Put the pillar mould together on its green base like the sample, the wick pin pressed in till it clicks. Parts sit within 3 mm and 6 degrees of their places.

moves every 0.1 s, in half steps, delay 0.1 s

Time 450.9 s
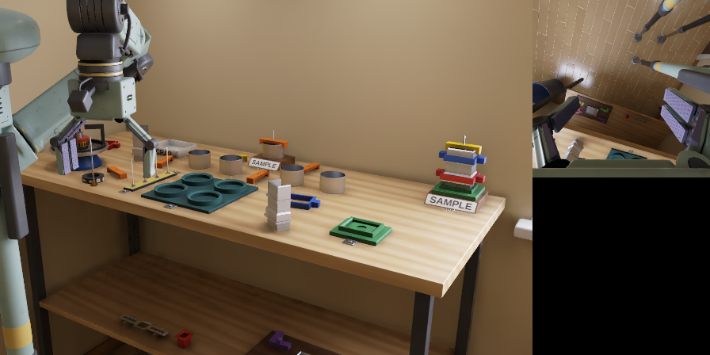C518 R440571468500600500401500517120e428537553

hold
B504499498
B514496491
B528491482
B540487475
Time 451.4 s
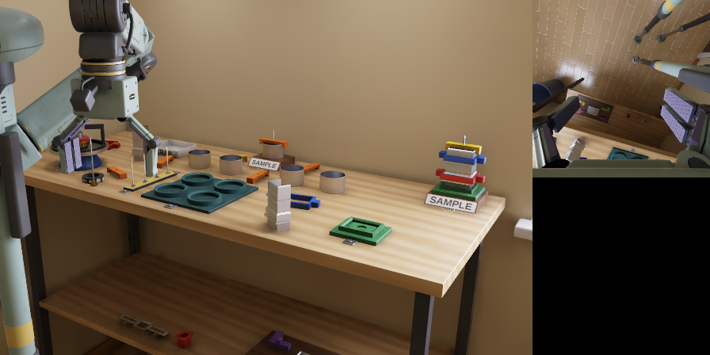C518 R443571471500600500402500520120e433537557

B549484469
B555482466
B557481465
B554482466
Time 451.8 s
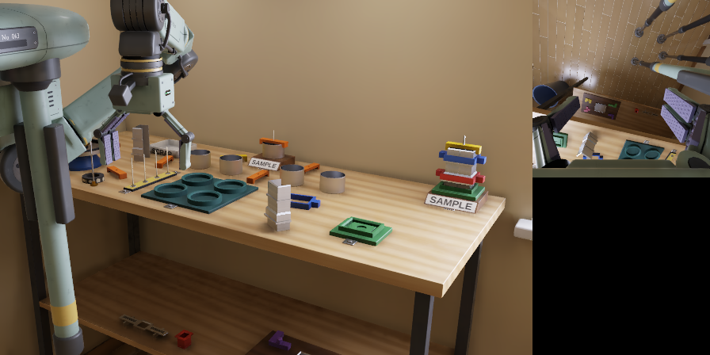C518 R457571484500600500404500529120e455537570

B547484470
B538487476
B526491483
B513496491
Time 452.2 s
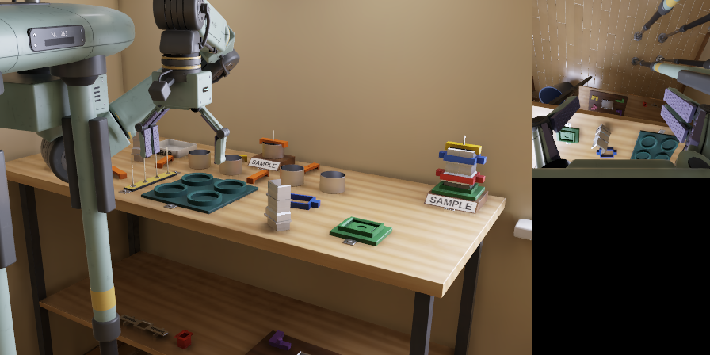C518 R468571492500600500407500537120e473537578

hold
hold
hold
hold
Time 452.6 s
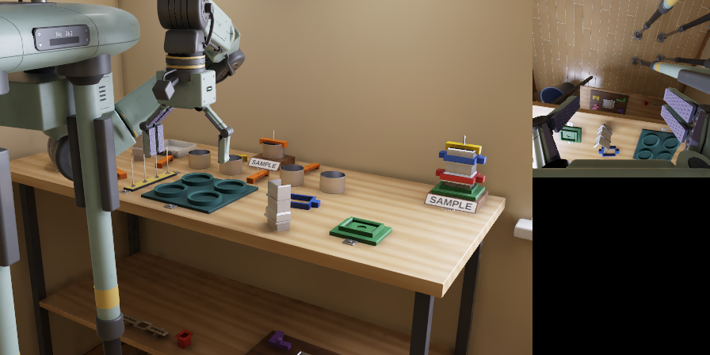C518 R468571492500600500407500537120e473537578

hold
hold
R505500516500496500460
R511502534500490500460
R520502558500480500460
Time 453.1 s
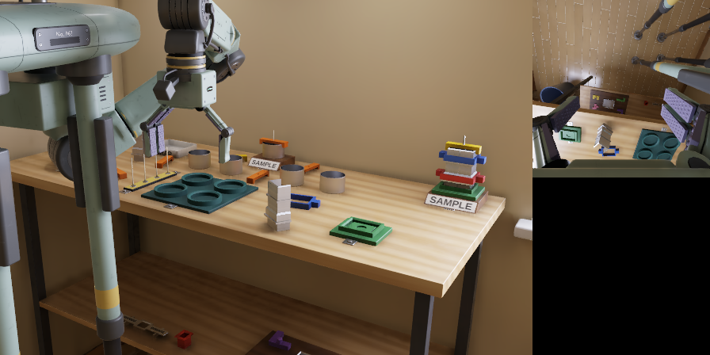C518 R469571494500600500406500535118e472537581

R526502579500472500460
R530502593500464500460
R529504599500458500460
R525504604501452502460
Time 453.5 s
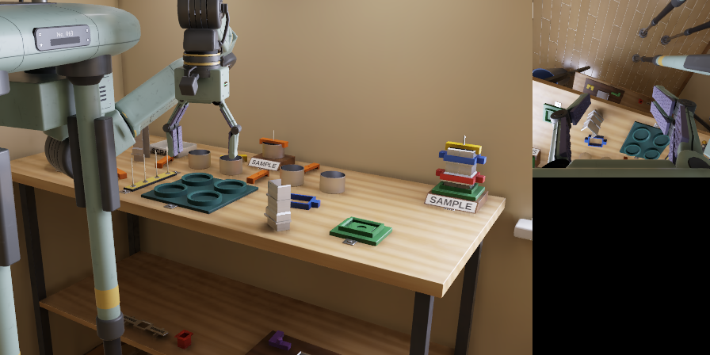C518 R475572512500600499401500513085e463541599

R524504606501448502460
R520504604503446500460e432516568
R515504605503444500464e428516564
R510504604502442499500e419512558
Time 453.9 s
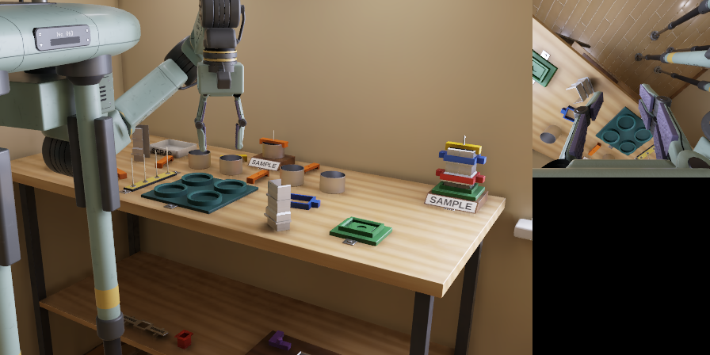C518 R479573535500600500404500473049e448545615

R505504608502438499500e411512554
R500504607500434500500
R495504608501432502500
R487504607503432500500
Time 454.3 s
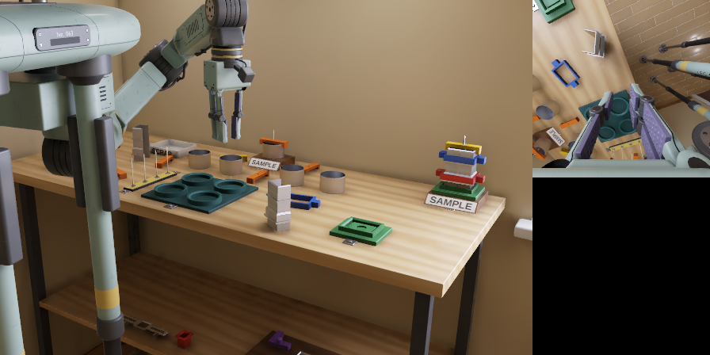C518 R480574558500600499427499431027e427548626

R479504603503432500500
R469504603501430502500
R461504599500432500500e378480499
R450506595502430499500e369476488
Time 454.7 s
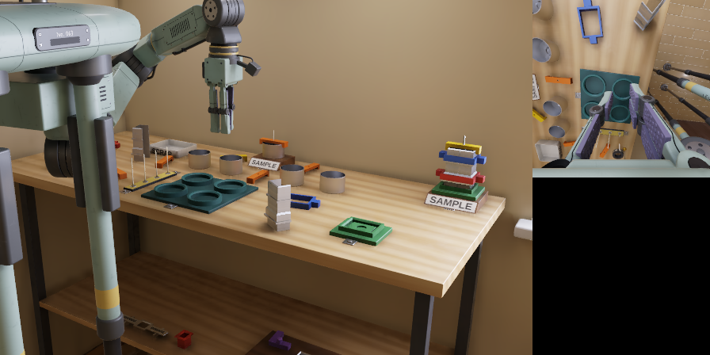C518 R475575581500600499471499404027e403547629

R440504585503430500500
R429504578501430502500
R419504565500432500500
R409504553500434500500
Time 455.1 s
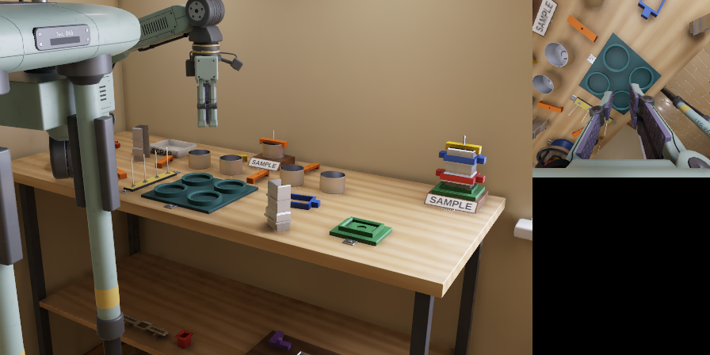C518 R461576599500600500524500403027e377547625

R401506542501436502500
R399506530501438502500
R396506523501438502500
R394506517501442502500e392502414
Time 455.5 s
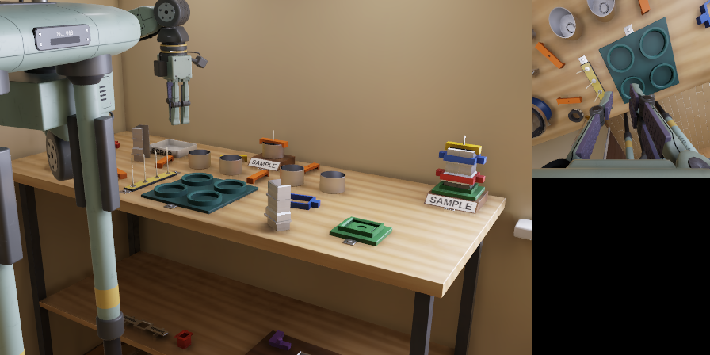C518 R439577608501600500566499425027e352549613

R393506512498444501500e395494394
R392506505498448501500e405502391
R393508502501452502500e417500380
R392510498501454502500e426504373
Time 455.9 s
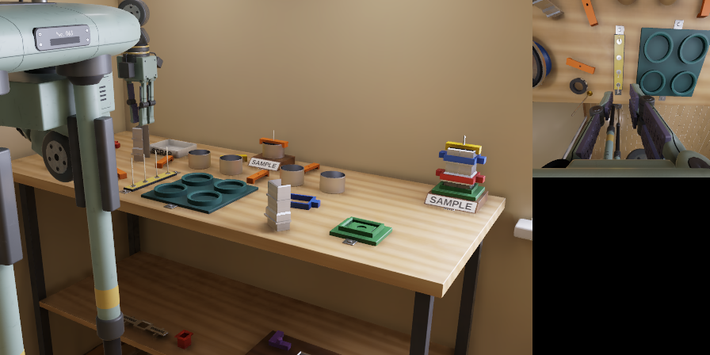C518 R416579610501600500591499458027e331550589

R397510494498460501500e442500367
R409512494498468501500e460506390
R429514494500478503500e474506414
R455514497500488503500e488496439
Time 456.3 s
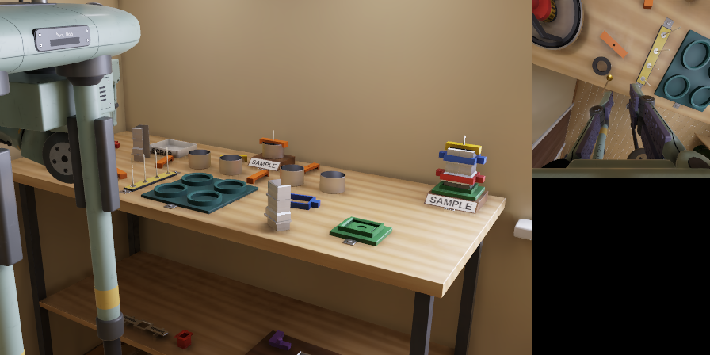C518 R395581609501600500599499485027e320551564

R476512498e495494461
Re498496481
hold
hold
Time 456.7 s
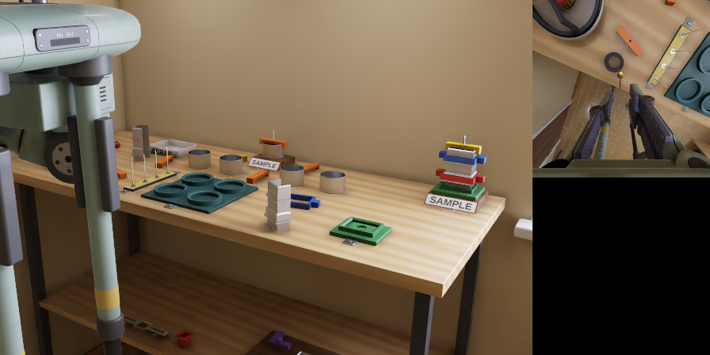C518 R390583608500600500599500489027e320551559

R500500500
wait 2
R498514497
R494530495502500499500
R495552496
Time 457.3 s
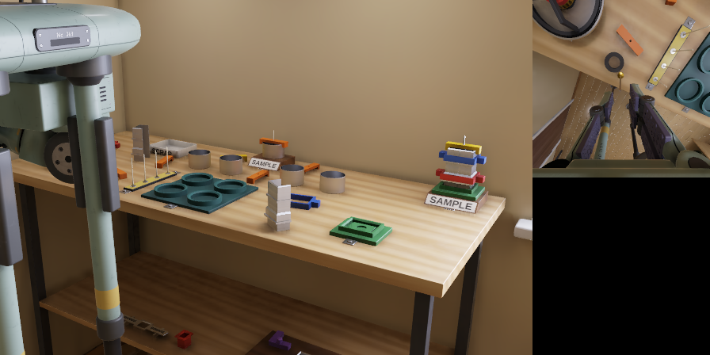C518 R390585608500600500599500488027e319553558

R499570498
R502582499
R502580499500502500486
R500568500
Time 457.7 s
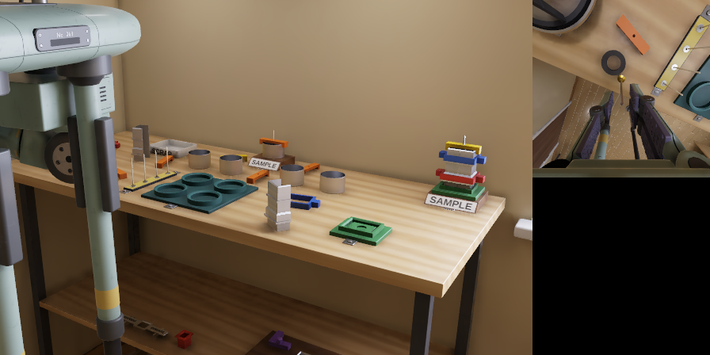C518 R389601607500600500599500488027e316561558

R500558500
R500540500
R500522500500498500487
R500508500
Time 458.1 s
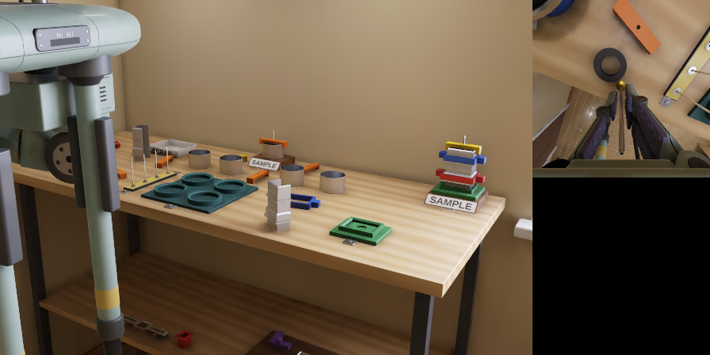C518 R389612608500600500599500488012e315565558

R500502500
hold
hold
hold
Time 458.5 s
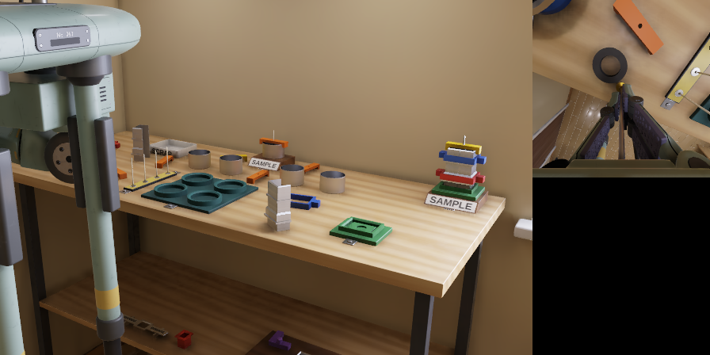C518 R389612608500600500599500488003e315565558

R500498500
R500484500
R503464500
R511440501500502500500
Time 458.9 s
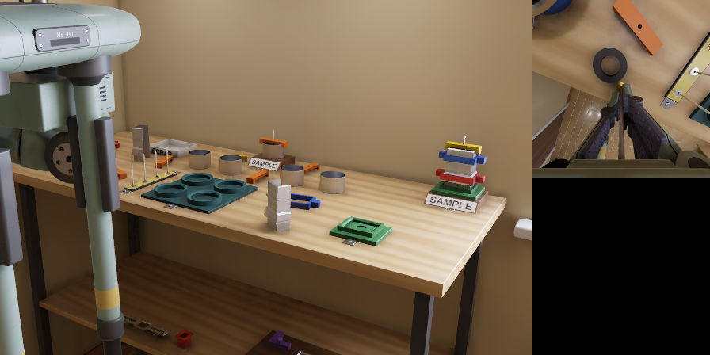C518 R389610608500600500599500488003e316563558

R528422503
R557420509500502500500
R587426511500504500500
R609444509e558438607
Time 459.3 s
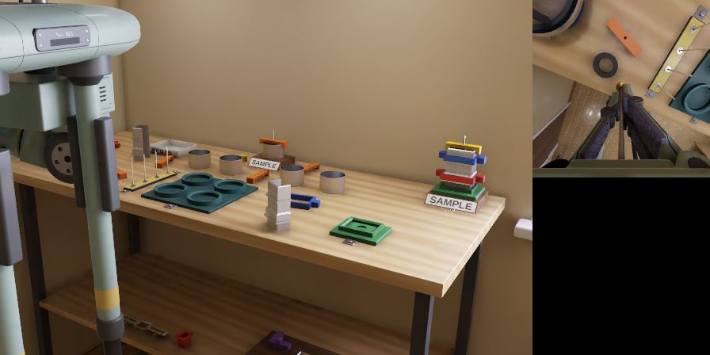C518 R398594609500600501599500487003e322549568

R621462502499504498500e568474640
R625480494499506498500e578496649
R626490486500506497500e593480623
R627498475502504499500e602480611
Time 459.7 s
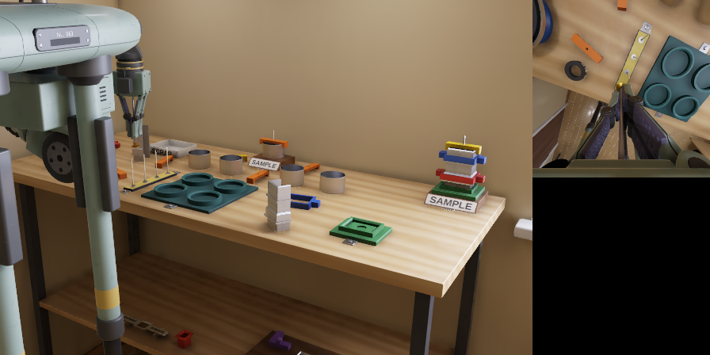C518 R424586609500600500599500483003e340543597

R621504464502504499500e613502612
R616506458499506498500e620504599
R619508451499506498500e633504586
R617506445500506497500e642508575
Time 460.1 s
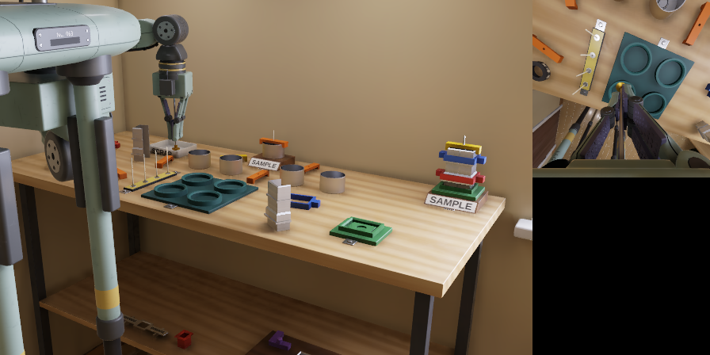C518 R450587601499600500598501479003e367542619

R611506444500506497500e644512558
R613508440499506498500e649508541
R615508439499506498500e653516528
R612506438500506497500e643508508
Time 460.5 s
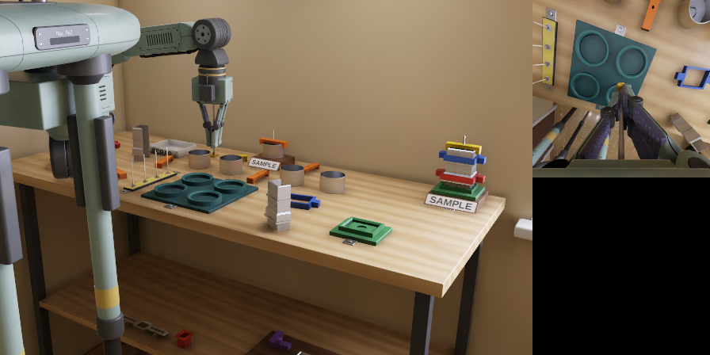C518 R475588588499600500597501475003e400544628

R609506438500506497500e639512496
R611508434500506497500e640516485
R606508435500506497500e626506470
R605508433500506497500e618496456
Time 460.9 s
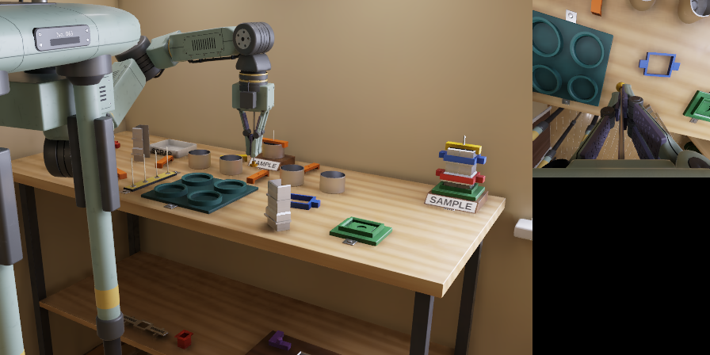C518 R499590574500600500596500470003e430546624

R606506431500506497500e611496447
R604508429e606500440
R602510429499504498500
R602514426499506498500
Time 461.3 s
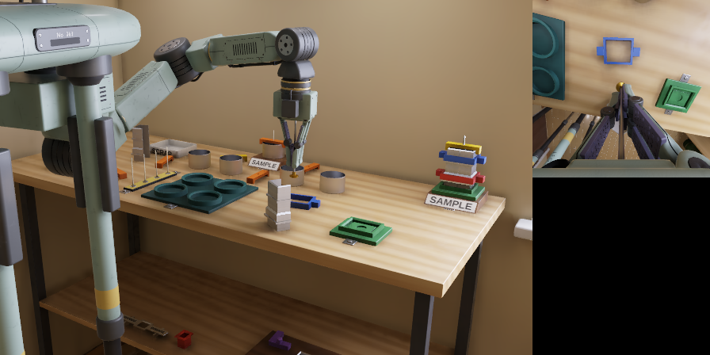C518 R521591558500600500594501467003e454546611

R599520428500504497500
R596528428500504497500
R587536432500504497500
R566544448
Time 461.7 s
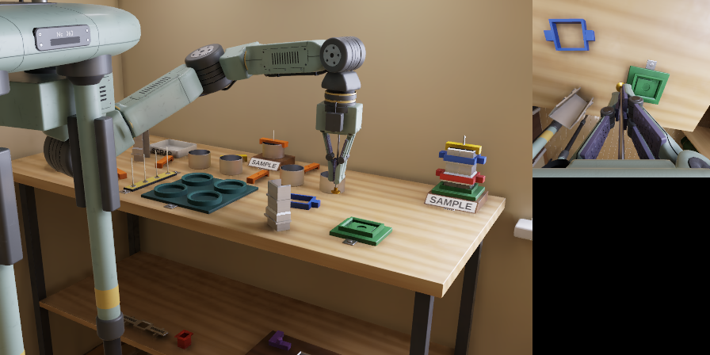C518 R542596541499600500593501464003e473549593

R545546467
R526540485
R510528497
hold
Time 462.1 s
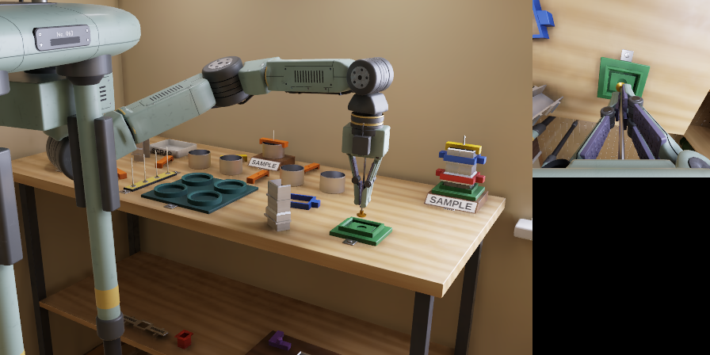C518 R550604535500600500593500463003e478554587

R500504503
hold
hold
R500500500
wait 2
R499508498
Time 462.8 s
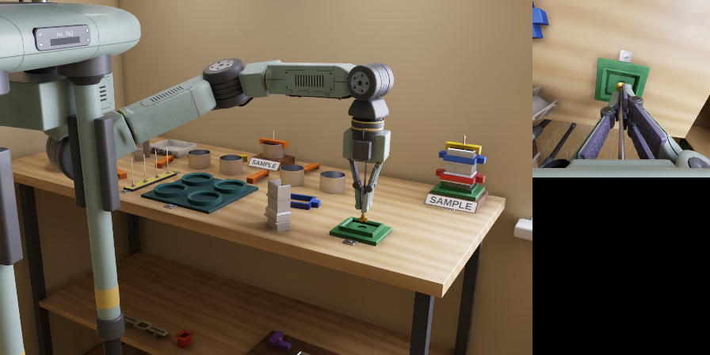C518 R550605535500600500593500463003e478554588

R496518498
R497522500
R500522500498502501500
R500520500
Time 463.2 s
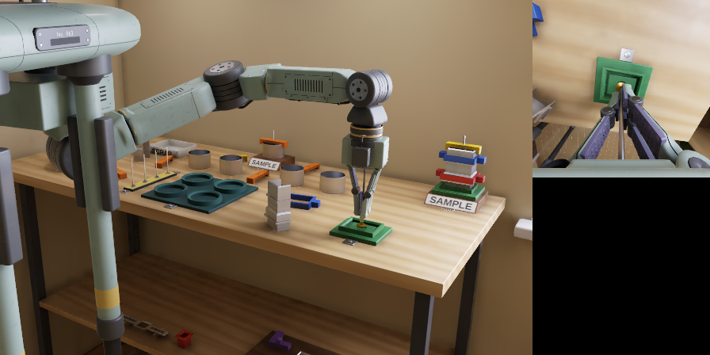C518 R550609535500600500593500463003e478556589

R500518500500500500500
R500520500
R500524500
R500526500
